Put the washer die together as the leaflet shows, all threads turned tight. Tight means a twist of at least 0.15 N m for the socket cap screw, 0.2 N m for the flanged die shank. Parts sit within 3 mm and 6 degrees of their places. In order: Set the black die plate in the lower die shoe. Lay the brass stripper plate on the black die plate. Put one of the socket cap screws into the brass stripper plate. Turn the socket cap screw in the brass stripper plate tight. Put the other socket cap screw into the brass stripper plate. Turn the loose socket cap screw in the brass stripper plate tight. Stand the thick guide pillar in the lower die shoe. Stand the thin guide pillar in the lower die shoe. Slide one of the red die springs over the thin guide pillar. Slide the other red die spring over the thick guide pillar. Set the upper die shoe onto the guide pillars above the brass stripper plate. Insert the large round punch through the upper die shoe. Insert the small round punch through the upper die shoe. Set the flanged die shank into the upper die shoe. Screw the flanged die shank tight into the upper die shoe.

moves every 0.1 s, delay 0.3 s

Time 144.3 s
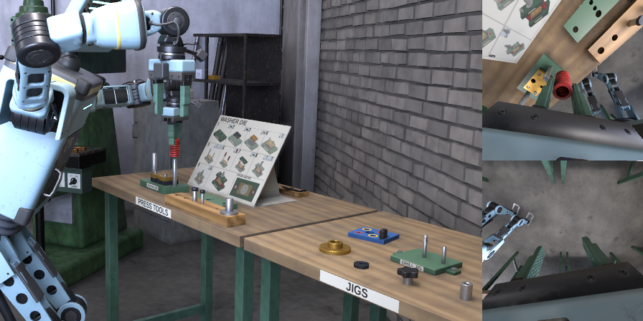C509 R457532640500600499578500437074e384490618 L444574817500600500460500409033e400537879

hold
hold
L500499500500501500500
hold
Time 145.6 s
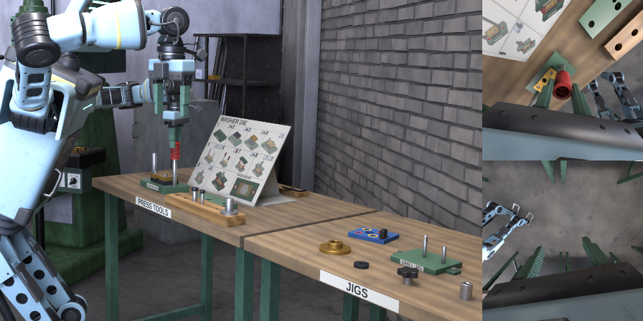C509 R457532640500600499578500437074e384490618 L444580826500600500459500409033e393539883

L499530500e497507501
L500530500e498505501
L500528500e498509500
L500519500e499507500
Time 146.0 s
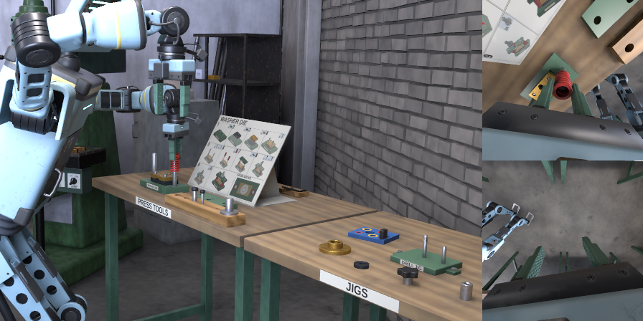C509 R457532640500600499578500437074e384490618 L444592826500600500459500409033e392543883

L500510500
hold
hold
hold
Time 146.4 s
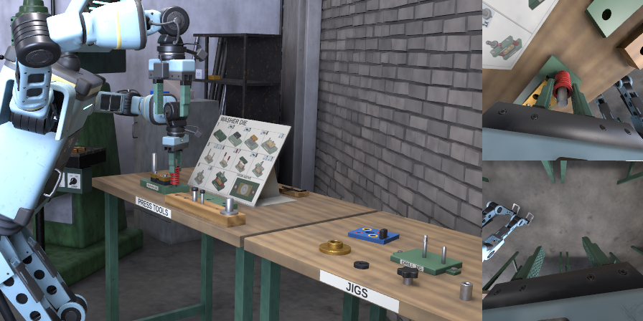C509 R457532640500600499578500437074e384490618 L444602826500600500459500409033e392546883

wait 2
L500500500
L500501500
L500503500
L500505500
L500504500
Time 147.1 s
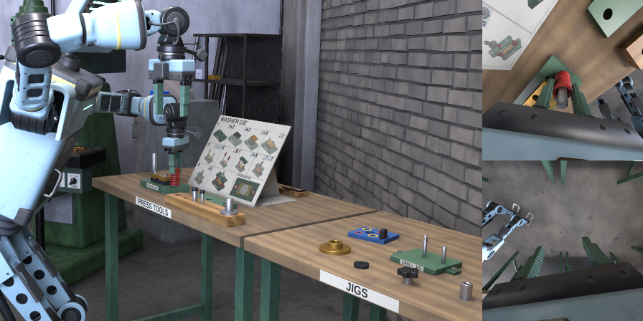C509 R457532640500600499578500437074e384490618 L444603826500600500459500409033e392547883

hold
hold
L500500500500500500510
hold
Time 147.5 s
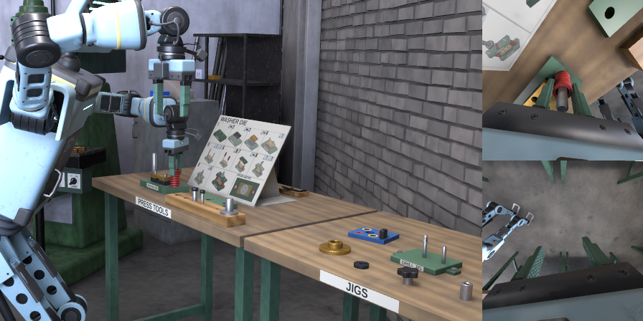C509 R457532640500600499578500437074e384490618 L444604826500600500459500409033e392547883

hold
hold
hold
hold
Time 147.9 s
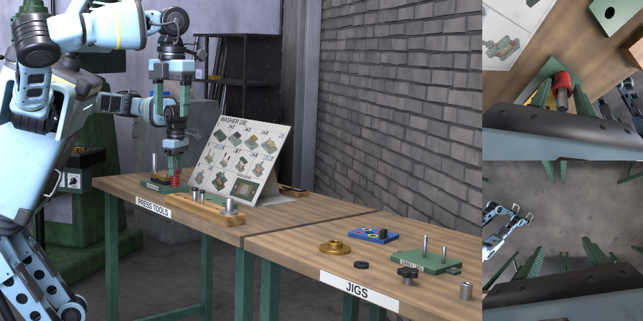C509 R457532640500600499578500437074e384490618 L444604826500600500459500409043e392547883

L500492500
L500479500
L500466501500499500500
L499455503500497500500
L496455512500491500500
L490465524500482500500
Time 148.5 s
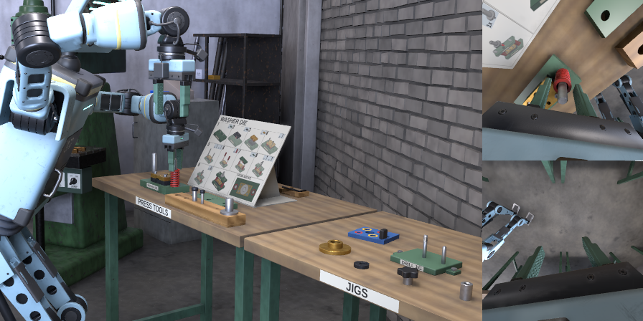C509 R457532640500600499578500437074e384490618 L444598826500600500459500409043e392546883

L485479537500473500500
L482492547500465500500
L480500552500460500500
L480503552500460500500
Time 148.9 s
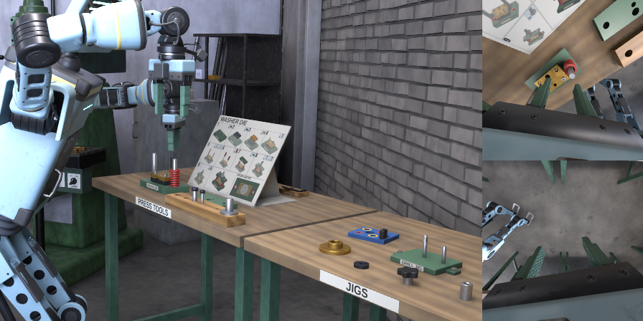C509 R457532640500600499578500437074e384490618 L441581834500600500478500403043e388540885

L482503546501465500500
L486503535501473500500
L492502522500483500500
L497500509500493500500
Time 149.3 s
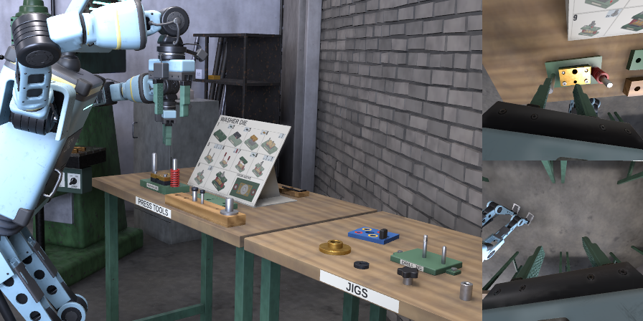C509 R457532640500600499578500437074e384490618 L433581856500600500535500406043e367538892

hold
hold
hold
B503503500
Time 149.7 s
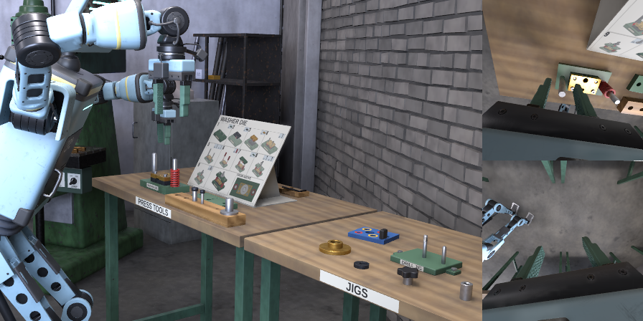C509 R457532640500600499578500437074e384490618 L430582864500600500555500416043e358537892

B508509500
B514516499
B520522498
L502502502 B524527498
